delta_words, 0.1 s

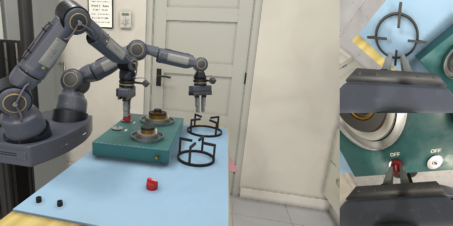R -179 305 1174, -1 100 0, -16 0 -99, 17. L 169 303 1318, 7 99 -12, -86 0 -51, 23. Base. Camera 1274, 1 24 97, 100 -5 0

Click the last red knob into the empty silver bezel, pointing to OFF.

R right 2 up 14 near 3 tipaway 0 open 8 L right 0
